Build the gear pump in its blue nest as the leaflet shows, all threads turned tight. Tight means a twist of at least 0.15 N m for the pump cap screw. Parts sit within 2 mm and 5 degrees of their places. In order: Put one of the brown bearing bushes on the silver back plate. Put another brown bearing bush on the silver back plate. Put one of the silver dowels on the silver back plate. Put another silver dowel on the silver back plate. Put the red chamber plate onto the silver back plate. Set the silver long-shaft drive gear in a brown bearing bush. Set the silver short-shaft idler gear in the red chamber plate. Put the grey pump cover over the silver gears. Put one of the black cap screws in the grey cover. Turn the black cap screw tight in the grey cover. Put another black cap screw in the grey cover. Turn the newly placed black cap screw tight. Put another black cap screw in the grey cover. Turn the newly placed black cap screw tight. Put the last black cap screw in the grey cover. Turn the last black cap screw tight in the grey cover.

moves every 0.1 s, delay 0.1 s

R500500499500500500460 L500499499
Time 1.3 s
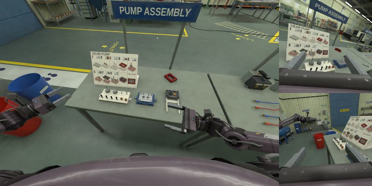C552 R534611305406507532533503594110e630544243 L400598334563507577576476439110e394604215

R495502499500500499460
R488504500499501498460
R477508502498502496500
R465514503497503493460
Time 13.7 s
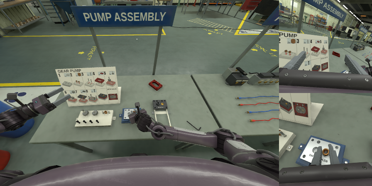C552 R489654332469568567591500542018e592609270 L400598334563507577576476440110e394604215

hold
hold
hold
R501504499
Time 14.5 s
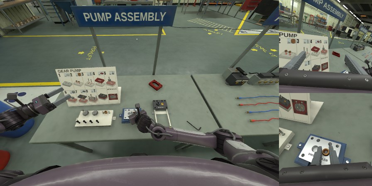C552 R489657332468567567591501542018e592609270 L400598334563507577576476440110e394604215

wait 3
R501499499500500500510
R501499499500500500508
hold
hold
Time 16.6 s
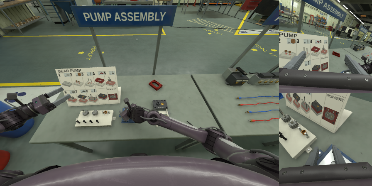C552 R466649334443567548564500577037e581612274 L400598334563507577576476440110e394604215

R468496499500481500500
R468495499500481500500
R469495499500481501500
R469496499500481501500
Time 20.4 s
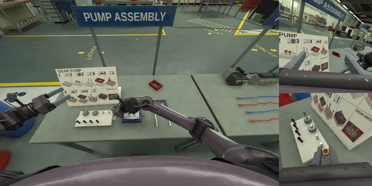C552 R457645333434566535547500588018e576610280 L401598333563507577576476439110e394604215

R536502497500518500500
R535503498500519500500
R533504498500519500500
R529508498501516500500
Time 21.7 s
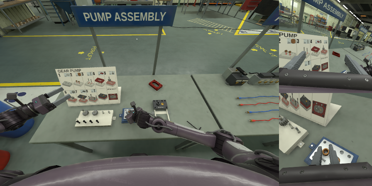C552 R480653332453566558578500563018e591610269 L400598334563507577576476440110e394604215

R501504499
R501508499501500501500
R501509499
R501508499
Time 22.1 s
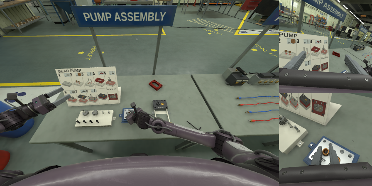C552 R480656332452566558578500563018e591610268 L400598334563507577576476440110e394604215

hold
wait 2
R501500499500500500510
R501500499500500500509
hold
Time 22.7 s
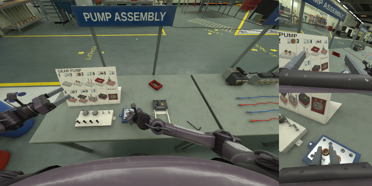C552 R480658332452566558578500563018e590610268 L400598334563507577576476440110e394604215

hold
hold
hold
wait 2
R499492499
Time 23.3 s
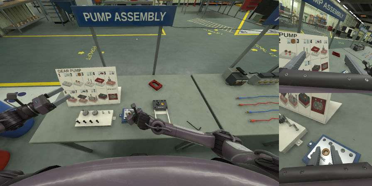C552 R480658332452566558578500563027e590610268 L400598334563507577576476440110e394604215

R496485500500500500505e495503500
R484481501
R472481500
R462483502
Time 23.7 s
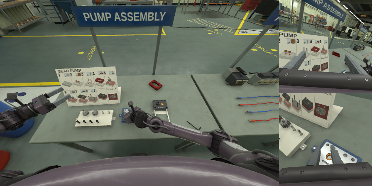C552 R474651332452566558578500563027e587612269 L400598334563507577576476440110e394604215

R456486502500499499500
R453487502
R454489501499499500500
R459495501e457501508
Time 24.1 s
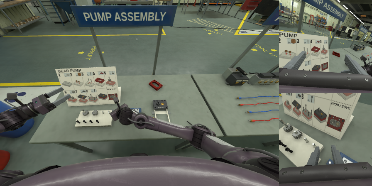C552 R452645334452567557577500564032e566614278 L400598334563507577576476440110e394604215

R465501501e463499506
R479508500e477498504
R493511499e490499501
R500507499
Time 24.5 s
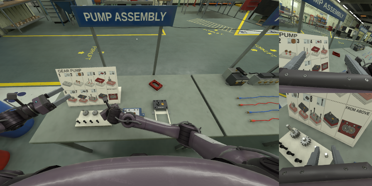C552 R442649335452567557577500564032e556614280 L401598333563507577576476440110e395604215

R502502499
hold
hold
R501503499500500499490
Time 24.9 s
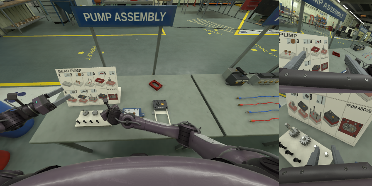C552 R442649335452567557577500564032e556614279 L401598333563507577576476440110e394604215

R501508499
R501513499
R501515499
R501513499
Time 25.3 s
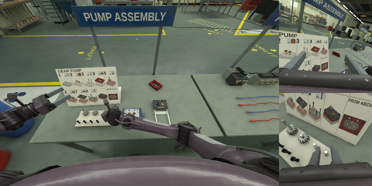C552 R442654335453567557577500564022e556614280 L401598333563507577576476440110e395604215

R501509499
R501505499
hold
hold
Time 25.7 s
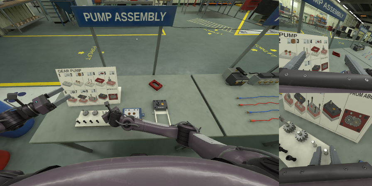C552 R442658335453567557577500564022e555614279 L401598333563507577576476440110e395604215

R501498499500500500478
hold
hold
hold
hold
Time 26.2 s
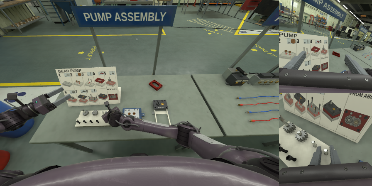C552 R442658335453567557577500564017e555614279 L401598333563507577576476440110e395604215

hold
hold
hold
R501487499
R503475499
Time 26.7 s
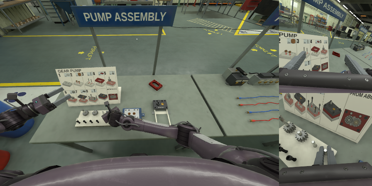C552 R442658335453567557577500564008e555614279 L401598333563507577576476440110e395604215

R511474500
R521479501500501500500e516503496
R535485503500502501500e526504492
R546490505500504501500e535502490
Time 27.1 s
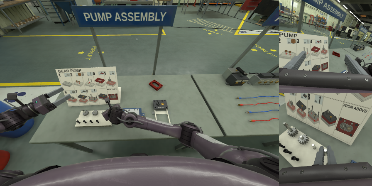C552 R448647335453567557577500564008e564614278 L401598333563507577576476439110e395604215

R551493506500504500500e538500487
R552494506500504500500e537499485
R551494505500504500500e537497483
R550496505501504500500e535495482
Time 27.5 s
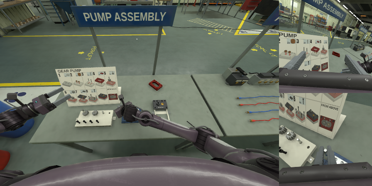C552 R470644338456567560581500559008e581614271 L400598333563507577576476439110e394604215

R546501505501504500500
R540508504500503500500
R525512502
R510514500
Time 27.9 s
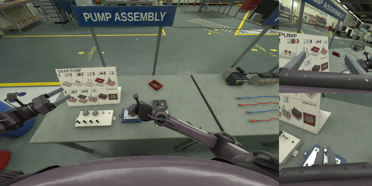C552 R489646340459567562584500555008e592611265 L400598334563507577576476439110e394604215

R502510500
hold
hold
hold
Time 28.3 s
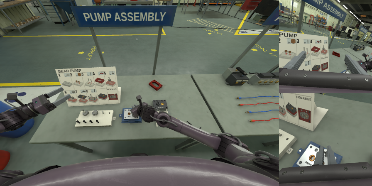C552 R489649340459567562584500555008e593611265 L400598334563507577576476439110e394604215

hold
hold
R501505498
R501510498500500499500
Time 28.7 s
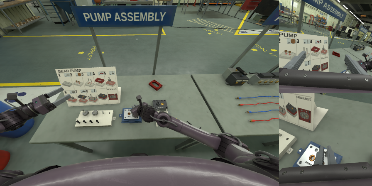C552 R489649340459567562584500555008e593611265 L400598334563507577576476440110e394604215

R501512498
R501513499
R503516499499500499500
R503517498498500497500
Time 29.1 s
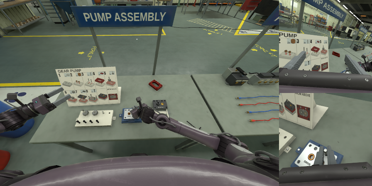C552 R489653340459566563584500555008e592611266 L400598334563507577576476439110e394604216

R503514498
hold
hold
R504513498497500498500
R504515498
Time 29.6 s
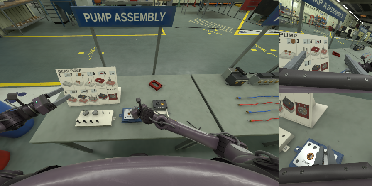C552 R489655341460567562584499555008e592611266 L400598334563507577576476439110e394604216

R504516498
hold
hold
R503512498
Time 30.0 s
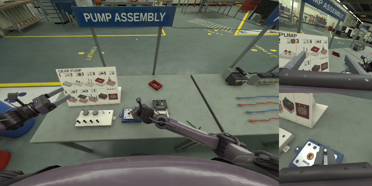C551 R489655341460567562584500555008e592611266 L400598334563507577576476439110e394604216

R502508498498500498500
R502504498499500499500
R501500499500500500510
R501500499500500500508
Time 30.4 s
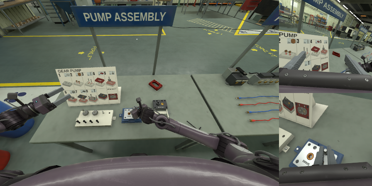C552 R489654340460567562584500554008e593611265 L400598334563507577576476440110e394604215

hold
hold
hold
hold
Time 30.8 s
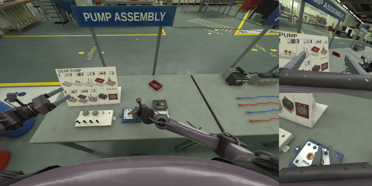C552 R489655340460567562584499554016e592611265 L400598334563507577576476440110e394604215

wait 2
R501492499
R499485499500500500515e497502499
R487481498
R474481495
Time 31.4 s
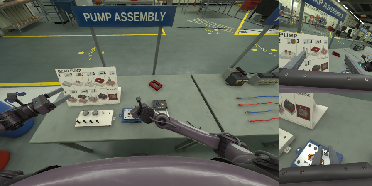C552 R488651340460568562584499554016e590612266 L400598334563507577576476439110e394604215

R462485495
R455492495500500501500
R452495495501500501500
R453496494e459502519
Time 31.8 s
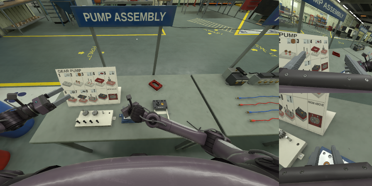C552 R473646338460567562584500554031e580614272 L400598334563507577576476440110e394604215

R453496493e457501515
R453496493e455499514
R453496494e455496512
R454497494501500501500e455494509
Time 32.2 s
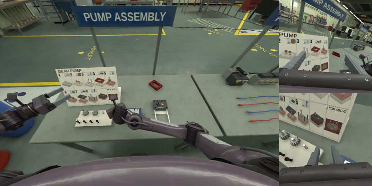C552 R449644336460567563584500554031e557613281 L400598333563507577576476440110e394604215

R458502494
R465507495
R480511497
R493513498
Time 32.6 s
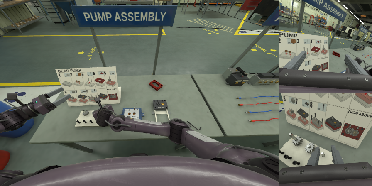C552 R432646335459566563584500554031e543610283 L401598333563507577576476440110e395604215

R500508499
hold
hold
hold
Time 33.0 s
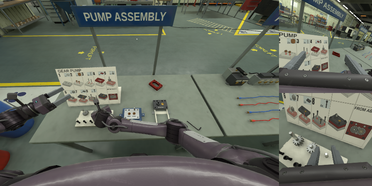C552 R431649335459566563584500554031e542610282 L401598333563507577576476440110e395604215

R501504498500500500490
R502509498
R502513499
R502515499500501501500
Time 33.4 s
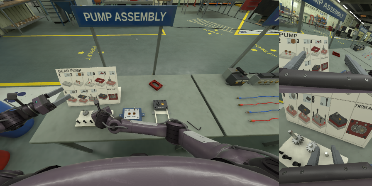C552 R431652334459566563584500554025e542611282 L401598333563507577576476440110e395604215

R501513499
R501510499
hold
hold
